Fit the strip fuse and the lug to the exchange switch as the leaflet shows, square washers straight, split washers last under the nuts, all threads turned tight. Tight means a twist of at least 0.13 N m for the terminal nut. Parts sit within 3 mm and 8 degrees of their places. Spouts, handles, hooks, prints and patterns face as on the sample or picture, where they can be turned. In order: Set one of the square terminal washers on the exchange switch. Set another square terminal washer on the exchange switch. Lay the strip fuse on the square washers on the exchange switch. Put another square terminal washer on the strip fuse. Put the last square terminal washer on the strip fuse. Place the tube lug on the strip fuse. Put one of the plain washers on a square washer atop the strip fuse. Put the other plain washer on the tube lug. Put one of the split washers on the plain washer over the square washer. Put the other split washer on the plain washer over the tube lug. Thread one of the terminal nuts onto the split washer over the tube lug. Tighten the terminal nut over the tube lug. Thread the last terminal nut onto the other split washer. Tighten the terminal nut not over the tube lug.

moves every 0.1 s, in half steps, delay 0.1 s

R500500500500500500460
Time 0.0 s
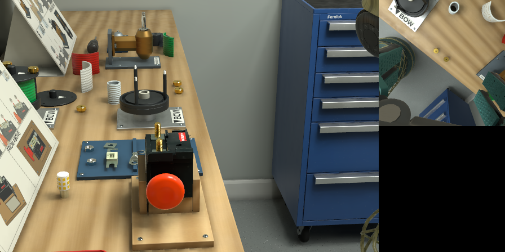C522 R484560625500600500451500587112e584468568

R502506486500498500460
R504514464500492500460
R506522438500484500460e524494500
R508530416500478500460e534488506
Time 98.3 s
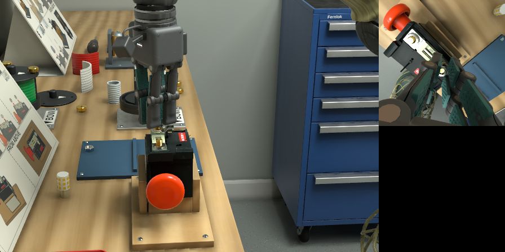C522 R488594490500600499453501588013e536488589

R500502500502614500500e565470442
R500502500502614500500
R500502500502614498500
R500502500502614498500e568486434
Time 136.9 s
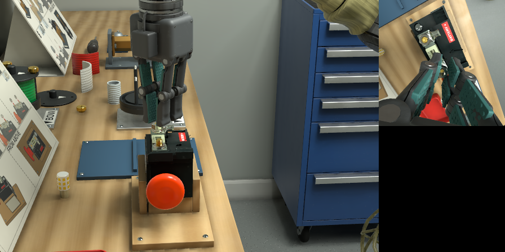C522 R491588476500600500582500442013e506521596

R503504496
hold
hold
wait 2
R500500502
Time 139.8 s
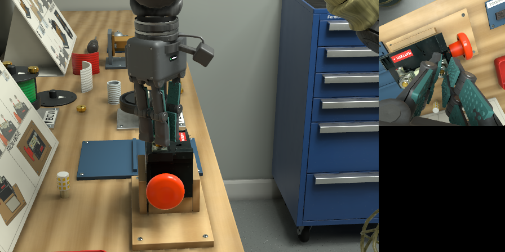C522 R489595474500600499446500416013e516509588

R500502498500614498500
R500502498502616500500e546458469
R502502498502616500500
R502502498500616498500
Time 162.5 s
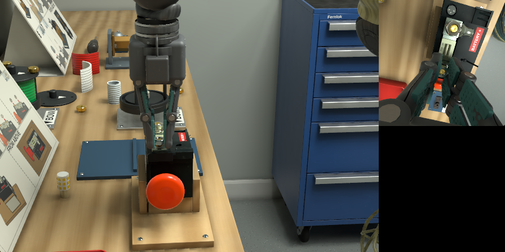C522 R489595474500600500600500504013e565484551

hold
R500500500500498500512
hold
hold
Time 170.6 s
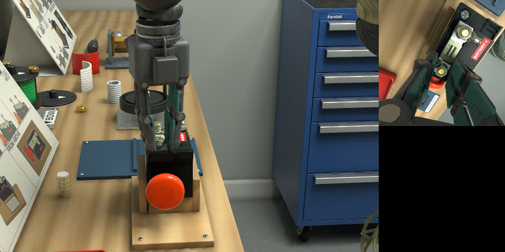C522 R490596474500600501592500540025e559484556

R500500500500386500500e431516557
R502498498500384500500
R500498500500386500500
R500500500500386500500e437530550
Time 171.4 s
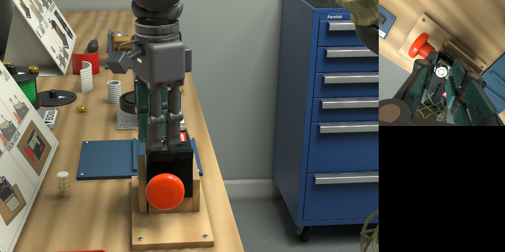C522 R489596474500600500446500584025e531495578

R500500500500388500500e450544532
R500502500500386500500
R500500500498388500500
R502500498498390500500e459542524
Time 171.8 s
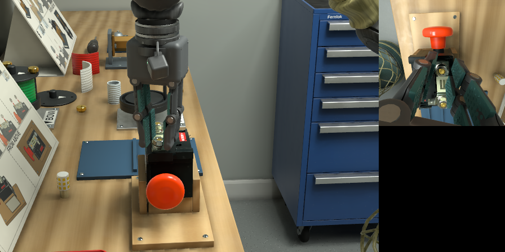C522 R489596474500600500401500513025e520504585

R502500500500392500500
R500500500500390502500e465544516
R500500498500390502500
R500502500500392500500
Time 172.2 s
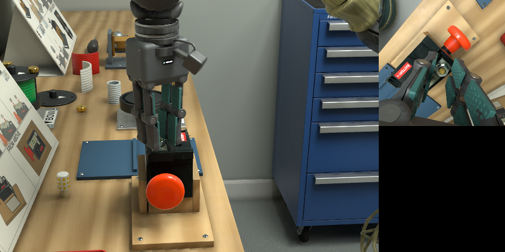C522 R489596474500600500424500435025e512513590

R502500500500392500500e472542511
R500500500500390500500
R500500500500394500500
R502500498500394500500e479538507
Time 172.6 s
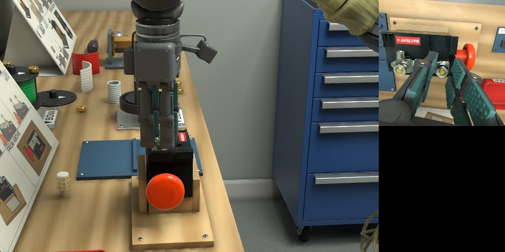C522 R490596474500600500487500401025e506522592

R502500500500420500500
R498502500500462500500
hold
hold
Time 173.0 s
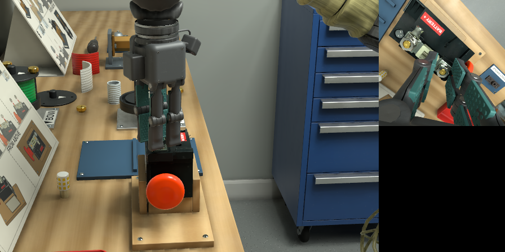C522 R489596474500600500552500414025e503527593

R502500500
R500500502500500500475
hold
hold
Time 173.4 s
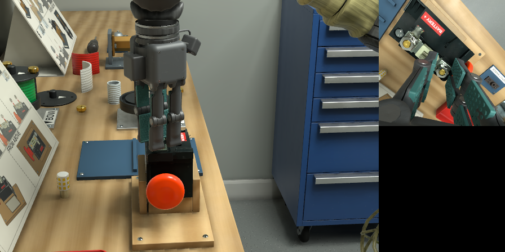C522 R489596474500600500552500415024e503527593

hold
hold
hold
R500498500500526500500
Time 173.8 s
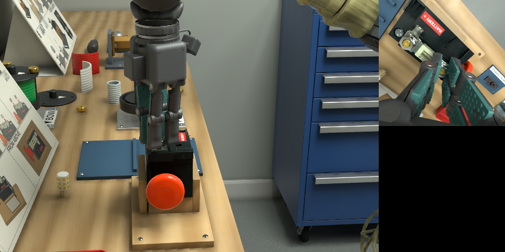C522 R489596474500600500552500415013e503527593

R500498500500568500500e511480498
R500500500500598500500
R500500500500606500500e521464495
R500500500500608500500
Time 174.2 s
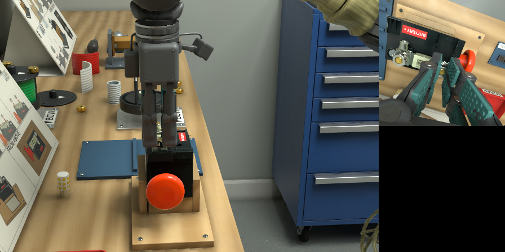C522 R489596474500600500501500400013e505523592

R500500500500608498500e524462490
R500500500502608498500
R500498500502608500500e529462487
R502498500502606500500
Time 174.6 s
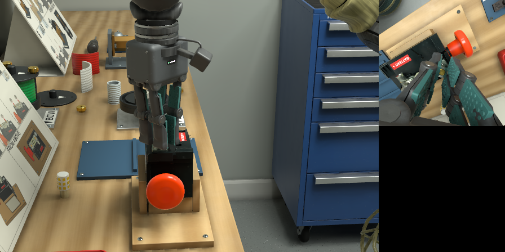C522 R489596474500600499435500424013e511515590

R502500500502606500500
R502500500502608500500e536458480
R502500500502608500500
R500500500502608498500
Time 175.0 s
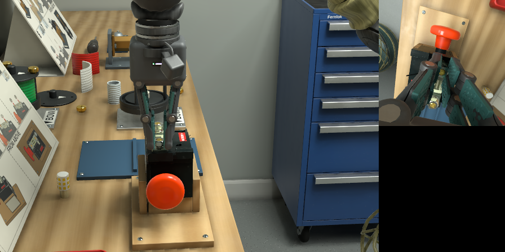C522 R489596474500600499400500506013e518506587

R500500500502606498500e543462473
R502500500502608500500
R502500500502608500500e550462468
R502500500502606500500
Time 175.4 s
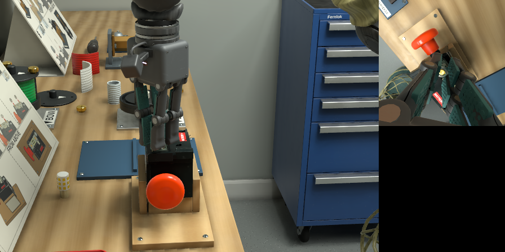C522 R489596474500600499436500577013e528497581

R502500500502606498500
R502500500502606498500e556470459
R502500500502606500500
R502500500502608500500e561476453
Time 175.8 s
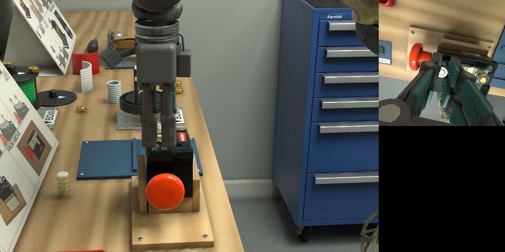C522 R489596474500600499512501599013e539490573

R502500500502606500500
R500500500502582500500
R500500500502540500500
hold
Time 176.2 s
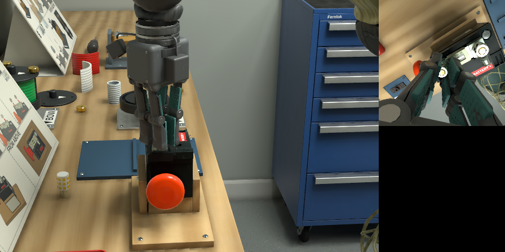C522 R489596474500600500568500573013e551486563

hold
R500500500500498500512
hold
hold
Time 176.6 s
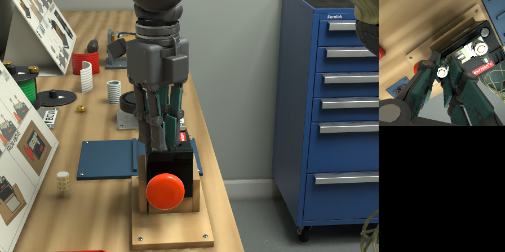C522 R489596474500600500572500570017e552486563

hold
R502500500502494500500
R502500500500462500500
R500500500500426500500e453512537
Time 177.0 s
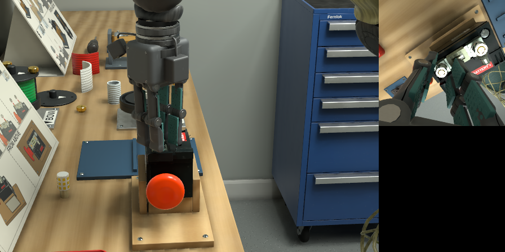C522 R490596474500600500568500574025e552486563

R498500502500412500500
R498498500500410500500
R502498498500408500500e449526540
R502498500500414500500
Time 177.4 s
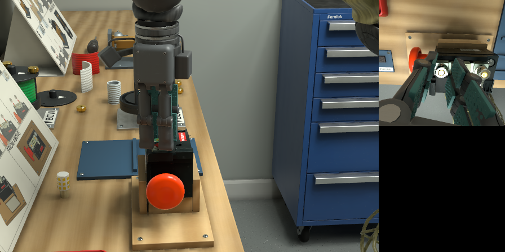C522 R489596474500600500516500599025e542489570

R500500502500448500500
hold
R503500496500498500500
hold
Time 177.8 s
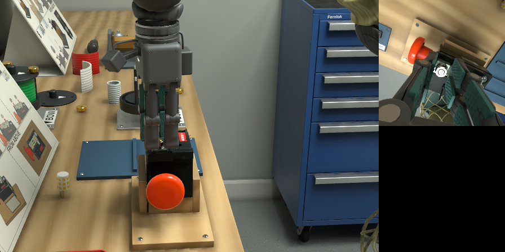C522 R489596474500600500475500597025e536492575

R500500502500500500475
hold
hold
hold
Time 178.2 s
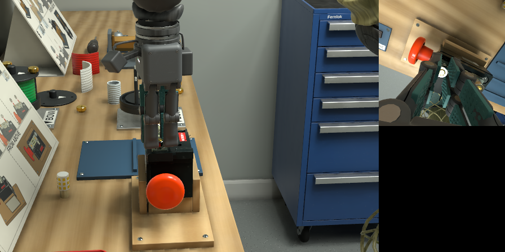C522 R489596474500600500475500597013e535492575

R500498500500510500500
R500500500500548500500e521488485
R500500500500590500500
R500500500500608500500
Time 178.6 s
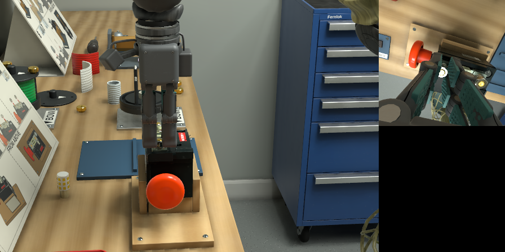C522 R489596474500600500490500600013e537491574

R500500500502604500500e556476455
R500500500502568500500
hold
hold
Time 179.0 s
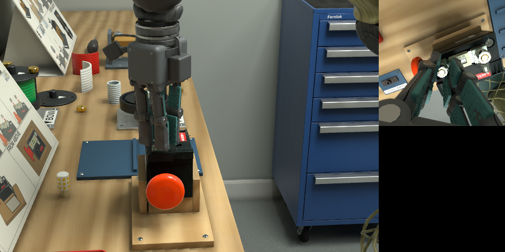C522 R489596474500600500556500583016e548487566

hold
R500500502500502500530
hold
hold
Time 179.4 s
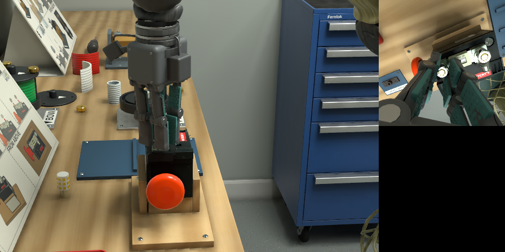C522 R489596474500600500556500583020e548486565

hold
hold
hold
R500488498
R500468500
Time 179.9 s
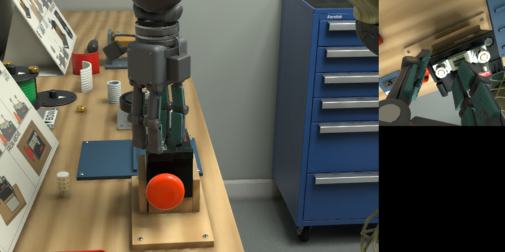C522 R489596475500600500557500582046e548486565

R502448500
R502434500
R502438500
R500450498
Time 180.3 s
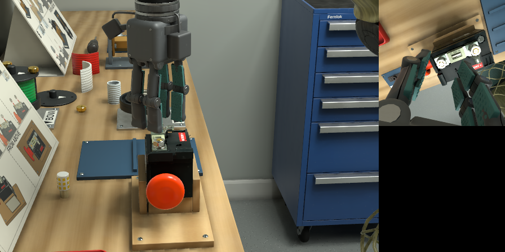C522 R489588474500600500557500582046e551483567

R500468500
R500488500
hold
hold
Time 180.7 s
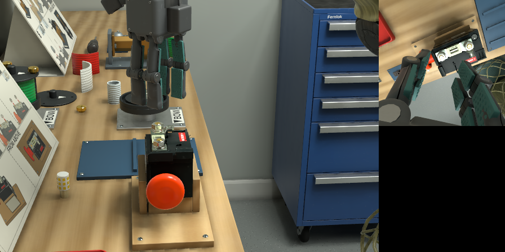C522 R489578475500600500557500582046e553482569

hold
hold
hold
hold
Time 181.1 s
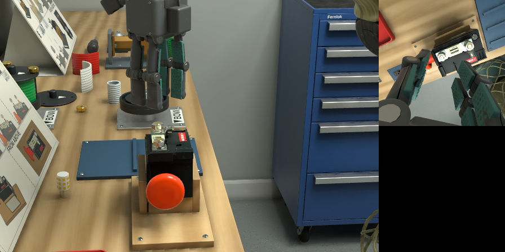C522 R489579474500600500557500582046e553482569

hold
hold
hold
hold
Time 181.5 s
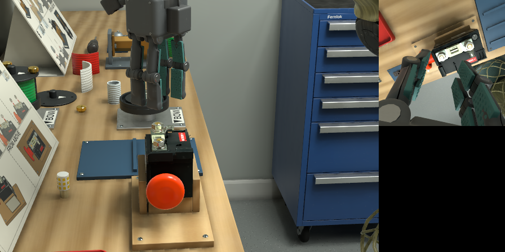C522 R489579474500600500557500582046e553482569

done
